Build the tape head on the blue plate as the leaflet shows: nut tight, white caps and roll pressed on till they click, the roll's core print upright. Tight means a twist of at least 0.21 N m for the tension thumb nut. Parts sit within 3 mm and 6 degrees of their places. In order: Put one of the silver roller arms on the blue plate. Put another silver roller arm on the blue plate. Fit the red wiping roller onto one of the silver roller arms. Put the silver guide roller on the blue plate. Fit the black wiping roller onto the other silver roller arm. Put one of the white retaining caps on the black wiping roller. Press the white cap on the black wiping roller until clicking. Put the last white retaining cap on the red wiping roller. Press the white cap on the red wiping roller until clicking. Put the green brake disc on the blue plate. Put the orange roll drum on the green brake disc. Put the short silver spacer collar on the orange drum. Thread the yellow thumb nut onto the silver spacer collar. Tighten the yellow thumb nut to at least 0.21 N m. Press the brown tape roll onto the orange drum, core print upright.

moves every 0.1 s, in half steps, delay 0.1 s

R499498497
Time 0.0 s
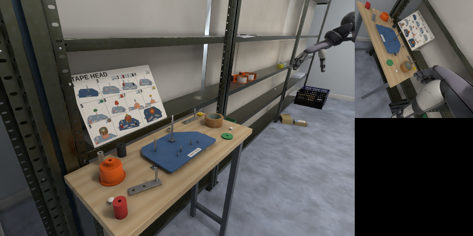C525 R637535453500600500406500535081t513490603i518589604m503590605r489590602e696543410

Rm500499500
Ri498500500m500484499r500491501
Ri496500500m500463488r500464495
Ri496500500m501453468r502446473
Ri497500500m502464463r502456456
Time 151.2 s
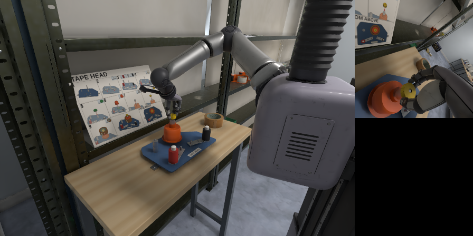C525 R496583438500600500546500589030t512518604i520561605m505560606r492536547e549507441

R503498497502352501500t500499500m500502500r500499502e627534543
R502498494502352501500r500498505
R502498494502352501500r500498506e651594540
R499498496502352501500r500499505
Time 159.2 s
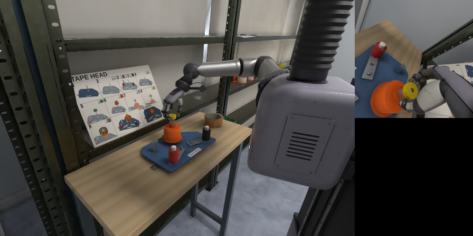C525 R497584438502600501421502439036t513516605i520564606m505564605r492534556e586532451

R494496494495350503500
R494496492497350503500
R494498492497350501500e370482478
R496498492497350501500
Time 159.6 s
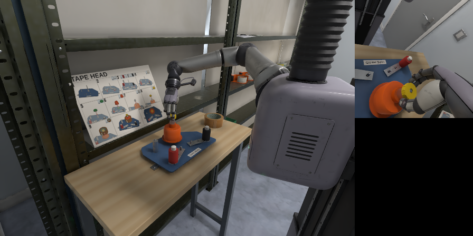C525 R497584438500600501490501401036t513516605i520564606m505564605r492534556e566521450

R497498495498350499500
R499498496498352499500
R501498496499370497500
R501498496501412498500
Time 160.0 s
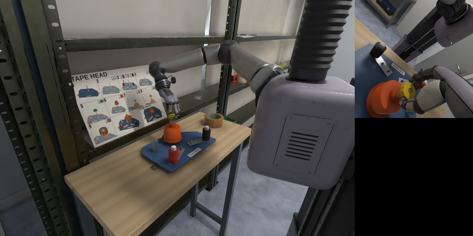C525 R496584437499600500566500425036t513516605i520564606m505564605r492534556e548520446

R501498498501454498500
hold
hold
hold
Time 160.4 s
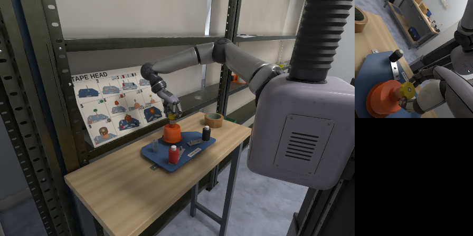C525 R496583437500600499590499456036t513516605i520564606m505564605r492534556e543518443

R503498499500504500500t500502500i500497500m500497500
R504498499500508500500t500505500i500494500m500495500
R504498499500512500500i500494500m500495500
R503498499500522500500t500505500i500494500m500495500
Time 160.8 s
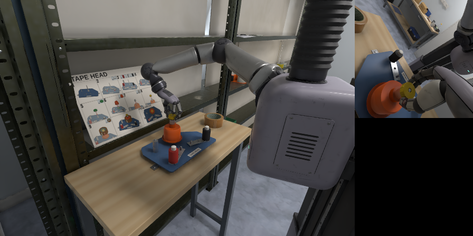C525 R496583437501600499589499454030t513518605i520560606m505560605r492534556e543518443

R503498499502558501500t500499500i500499500m500495500
R503498499502596501500m500495500e551514525
R503498499502628501500t501505499i500496499m500499499
R501498498499636502500t502512498i499493498m500497498r500500498
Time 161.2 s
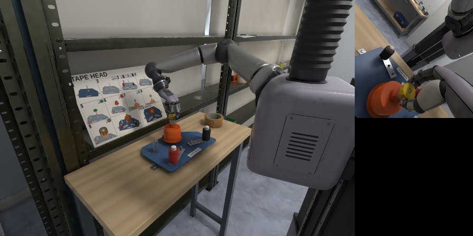C525 R496583437500600500569500427028t512517605i520558606m505557606r492534556e547519445

R501498498497616501500t502517496i499491498m500495497
R501498496497588501500t503517496m500492497r500500497
R501498496498566499500t503516496
R499498496500556500500r500500498
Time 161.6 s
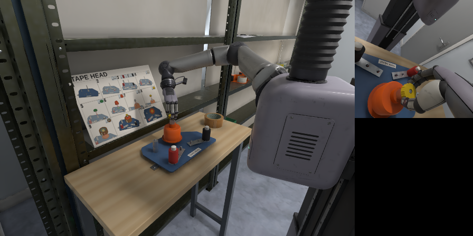C525 R497584438499600500514500401025t511519604i520556606m506558605r492534553e559521449

R499498496500552500500t504513497i499494498m499494498r500500498
R501498496500554500500t503511498r500500498
R501498498500578500500m500495499r500500498
R503498499500608500500r500500498
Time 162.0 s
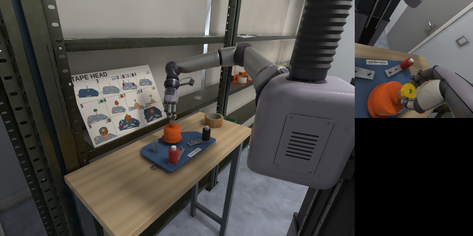C525 R496584438500600500484500401026t512519604i520556605m505557605r492534551e567522451

R503498499500630500500t503512498i499494499r500500498e619558504
R503498497499638502500m499493498r500501498
R501498496499638502500t504513497i499492498m499492497
R499498496499636504500t504513496i499490497m499490496
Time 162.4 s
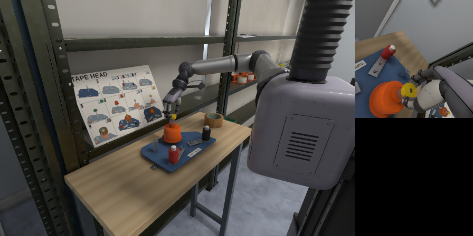C525 R497584438501600501425501434025t511521604i520558606m505559606r492535548e583529452

R499498496499636504500r500501499
R499498496501640503500t504513497
R501496496501642503500m500491497
R501496496501642503500e457432509
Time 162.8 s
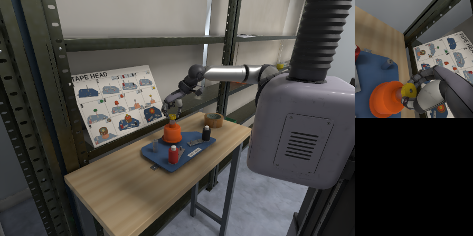C525 R496584438501600500400501503025t512520604i520557605m505558605r492536547e593542450

R501496498501644503500
R501496496504644501500
R501496496504648501500
R501496496504648501500
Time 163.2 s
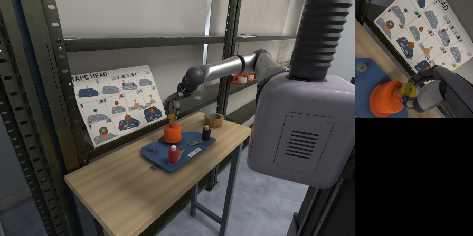C525 R496584438501600499432502573025t513521604i521558605m505558605r492536547e583528451

R501496496504648499500
R501496496504648499500
R501496496503648499500
R501496496503648499500t500514496
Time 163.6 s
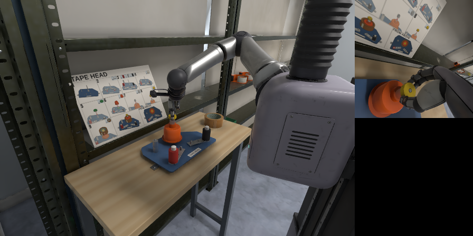C525 R496584438500600499507501600025t514520605i521557605m505557605r492536547e560512447

R500496494503624499500e422484461
R500496494503580499500
hold
Rt501513497i499492498m500494498
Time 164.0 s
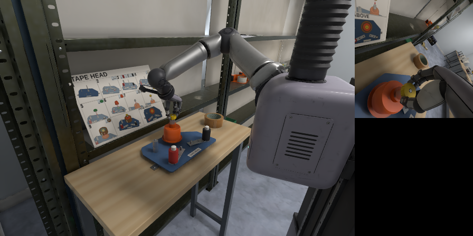C525 R496584438501600500564500576025t513520604i520557605m505557605r492536547e546509440

Rt501514497m500493498
Ri498491498
Rt500511498i498493499m500494498
R501496496500492500500t500504499i500498499m500498499
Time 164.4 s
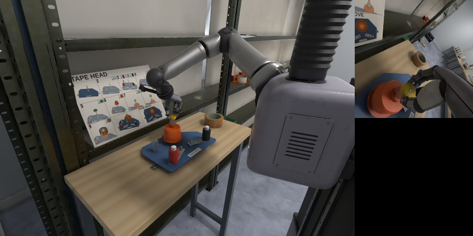C525 R496584438501600500567500574025t513520604i520557605m505558605r492536547e545509440

R501496496500478500500t500499500i501500500m500501500
R501498496500440500500t500498500i500502500m500502500
R501498496500400500500t500497500i500503500m500503500e560494522
R503498499500370500500t500496500i500503500m500503500
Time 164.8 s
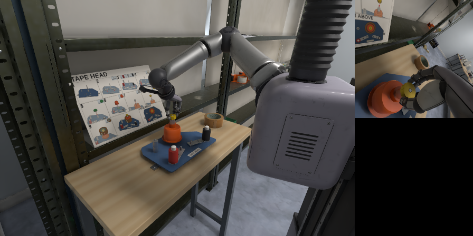C525 R496584438501600500553500585029t513518605i521560606m505560606r492536547e546508440

R503498497500356500500t500497500
R501498496500352500500i500502500m500502500r500499503e629536543
R500498494500352500500i499501500r500499504
R500498494502352501500r500499504
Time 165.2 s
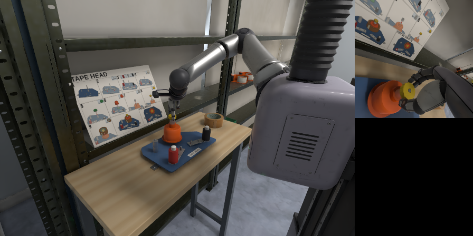C525 R497583438501600499478501598035t513515605i521563606m505563606r492535549e562509445

R500498494501352503500t499500500r500499505
R498498493501356503500r500499504e633666519
R498500493501362503500
R499500497501364503500r500500502
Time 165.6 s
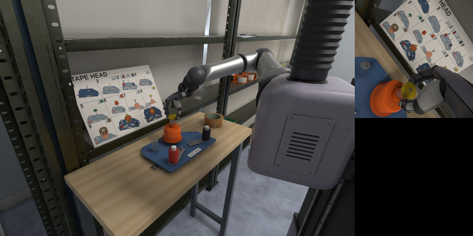C525 R497583437501600499415501552036t513515605i520563606m505563606r492534554e585527451

R500500500501364503500
R498498499501360503500
R498498499501358503500e472456509
R497496501501358503500
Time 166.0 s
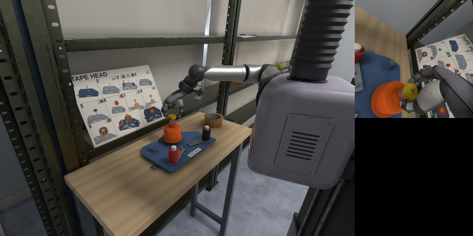C525 R497584437502600500402502479036t512515605i520563606m505564606r492534555e593541450

R498496499499356504500
R495494496497352503500
R496494494497350503500
R494496494497350503500m500499499
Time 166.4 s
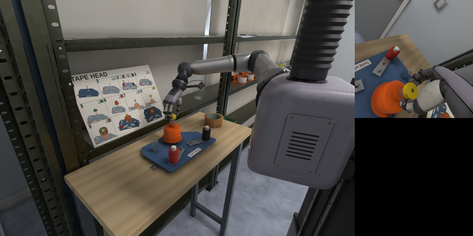C525 R497584438501600501446502416036t512515605i520563606m505564606r492534555e582529452

R496496492495350503500
R496498492496350501500
R498498493498350499500
R499498496500352500500
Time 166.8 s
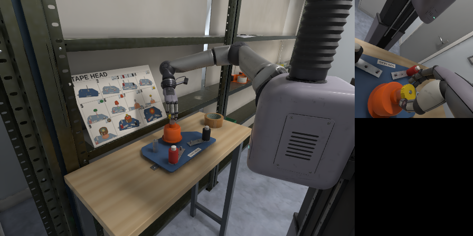C525 R497583437500600500525500403035t512515605i520563606m505563605r492534555e561521450

R499498496500352500500
R501498496500376500500
R501498496499420497500
hold
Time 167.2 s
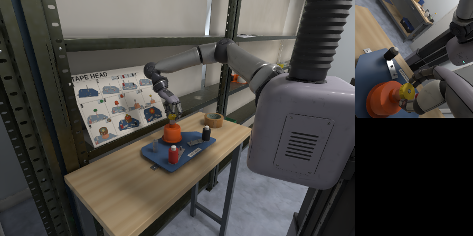C525 R497584437500600499585500448036t512515605i520563606m505563605r492534555e546519444

R501498498
R500498500500496500500
R501498498
hold
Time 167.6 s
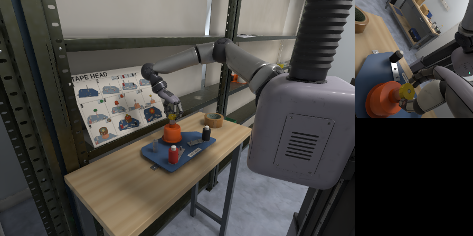C525 R497583437501600499590499457036t512515605i520563606m505563605r492534555e543518443

Rt500505500i500495500m500497501
R500498500502504501500i500494500m500496501
R500498500502508501500t500505500i500494500m500495500
R500498500500514500500t500499500i500493500m500494500
R501498498500524500500t501499500i500498500m500494500e510510508
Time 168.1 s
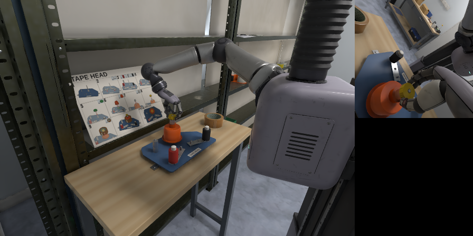C525 R496583437500600500590499456029t512517605i520558606m505559606r492534555e544518443

R501500498500558500500m500495500
R498500499502596501500t501505499i499495499m500499499
R498500499500628500500t501511498i499493498m500497498r500500499
R500500500500642500500t501515497i499491498m500495497r500500497
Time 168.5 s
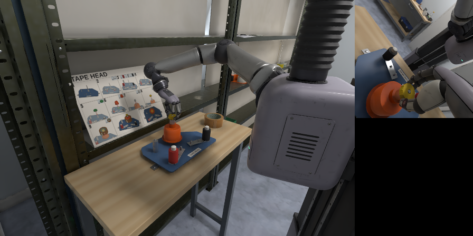C525 R497583437500600500575500434027t512516605i520557606m505556606r492534555e547519445

R501498498499648502500t502516497i499490497m500492497
R501498498500648500500t503515497
R501498498499648502500m499492497r500500498e636532522
R503498499497648501500t505514497r500500498
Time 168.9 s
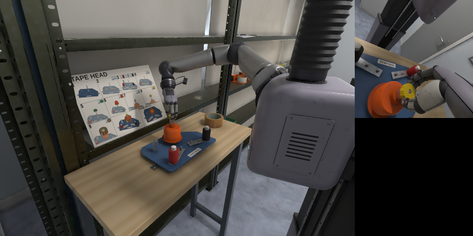C525 R496584437500600501506501400025t510519604i521556606m506557605r492534553e562521450

R503500499497648501500
R503500499497644501500i498490497r500500498
R501500496499640502500
R502500494499638504500
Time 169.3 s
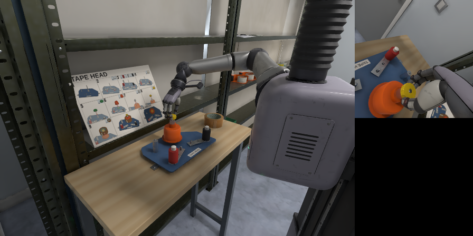C525 R496584438501600501432502427025t510520604i521557606m505558605r492534551e583528452

R502498494501638504500i498488497m500490497r500501498
R501498496501640504500
R501498496501642503500
R501498496501642503500e457432509
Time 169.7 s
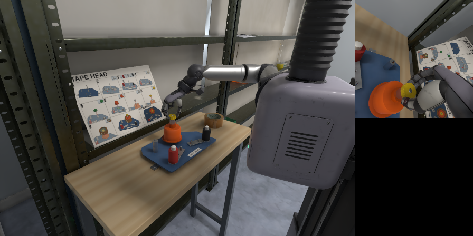C525 R496584438501600500400501494025t511520604i520557606m505558605r492535548e593542450

R502498494501644503500r500501499
R502498494501644503500
R500498494503646503500
R500498494504648501500
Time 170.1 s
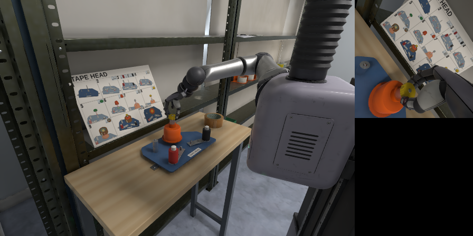C525 R496584438501600499425502566025t513520604i521557606m505557605r492536547e584528451

R500498494504648499500
R500498494504648499500
R500498494503648499500
R500498494503648499500
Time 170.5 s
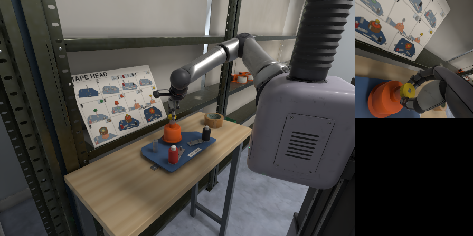C525 R497584438500600499497501600025t513519604i520556606m505556605r492536547e560512447

R498498493503624499500e418484462
R498498493503582499500
hold
hold
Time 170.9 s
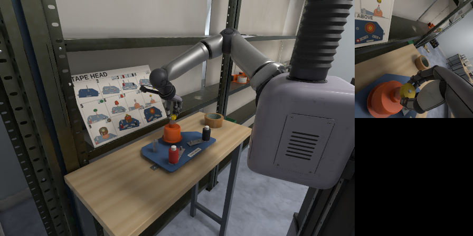C525 R497584438500600500562500578025t512519604i520556606m505556605r492536547e546509441

hold
hold
R497498495500492500500t501511498i499492498m500495498
R497498495500476500500t500504499i500497499m500498499
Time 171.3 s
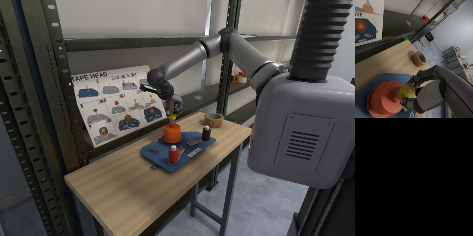C525 R497584438500600500567500574025t512519604i520556606m505556605r492536547e545509440

R497498495500438500500t500499500i500501500m500501500
R497498495500400500500t500498500i500502500m500502500e553494518
R499498496501370498500t500496500i500502500m500503500
R499498496501356498500t500495500i500503500m500503500
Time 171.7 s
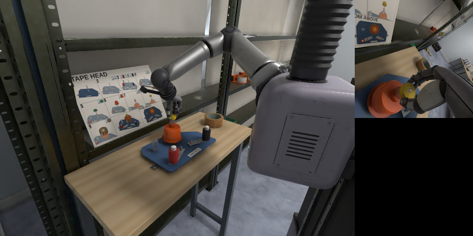C525 R496584438500600500546500589028t512518604i521559606m505558606r492536547e549508441

R499498496500352500500t500497500i499506499m500505499r500499504e625534542
R499498496500352500500t500499500i499504499
R502500494500352500500t500501500m500502500r500499505
R502500494502352501500r500499504
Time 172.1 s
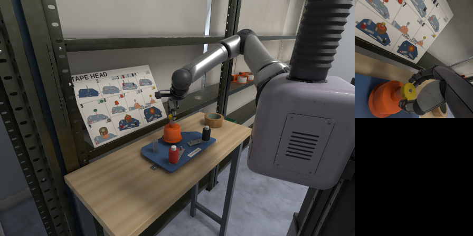C525 R496584438501600499469501595037t512514604i520564605m505563605r492535550e567511447

R498500493501356503500i500499500r500499504e635658518
R496500492501362503500
R496500494501364503500e566632497
R496500499501366503500
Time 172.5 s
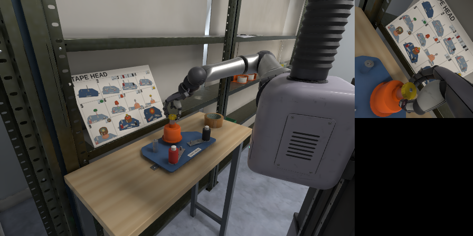C525 R497584437501600499410501545036t512515604i520563605m505563605r492534555e589532451

R498498499501364503500
R498498499501364503500e477464507
R497498501501364503500
R496496499499360504500
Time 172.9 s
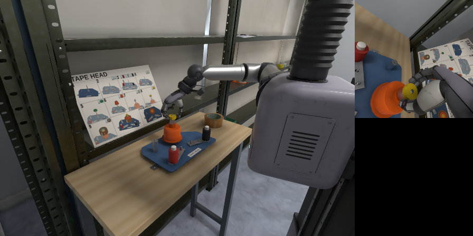C525 R497584437502600500404502472036t512515604i520563605m505563605r492534555e592539451

R493494496497354503500
R494494494497352503500
R492496493497350503500
R494496492495350503500
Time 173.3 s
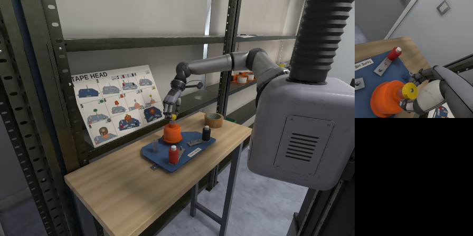C525 R497584438501600502451502413036t512515604i520563605m505563605r492534555e577525451

R496498492496350501500
R498498493497350501500
R497498495498350499500
R499498496500352500500e412492468
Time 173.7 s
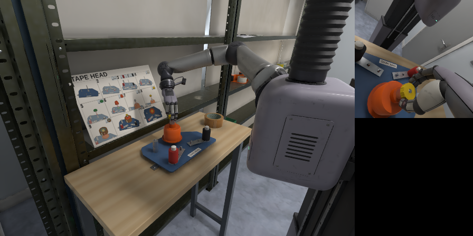C525 R496584437500600500531500405036t512515604i520563605m505563605r492534555e556520448

R499498496499368497500
R501498496501410498500
hold
R501498498500484500500
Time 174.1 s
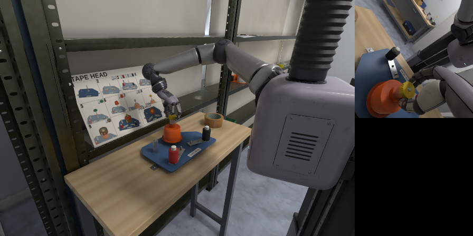C525 R496584437500600499587499450036t512515604i520563605m505563605r492534555e544519443

hold
hold
R503498499500504500500t500503500i500498500m500497500
R504498501500508500500t500505500i500495500m500495500
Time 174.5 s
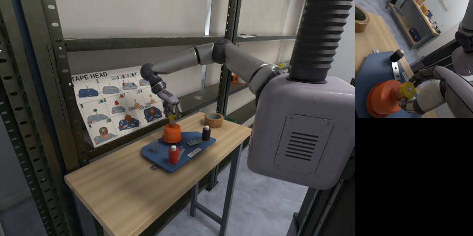C525 R496584437500600499590499457036t512515604i520563605m505563605r492534555e543519443

R504498501500514500500m500495500
R502498501500522500500t500504500i500495500m500495500
R503500499502554501500t500499500i500498500m500495500
R503500499502590501500i500501500m500497500
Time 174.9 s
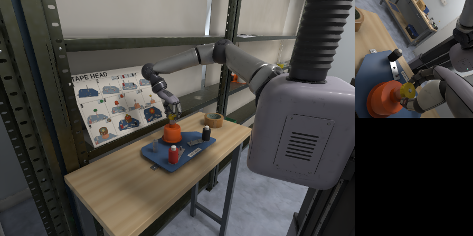C525 R496584437500600499586499449027t512518605i520559605m505558606r492534555e544519444

R503500499502618501500t502509498i499496499m500496498
R500500500500632500500t503520495i499492498m500493497r500500498
R501498498498636499500t504527492i499488497m500489495e599516531
R501498498497636501500t504524492r500500497
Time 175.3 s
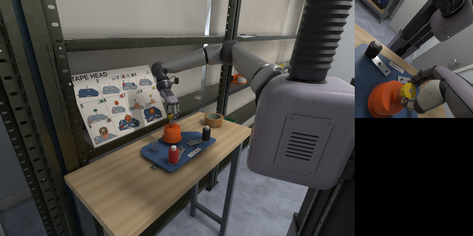C525 R496584438500600501540501409025t511520604i520557605m505558605r492534554e552520447

R501498496497636501500t504524493m499487495
R501498496499636502500i498489497r500500498
R501498496500638500500r500500498
R503498497500638500500e623564503
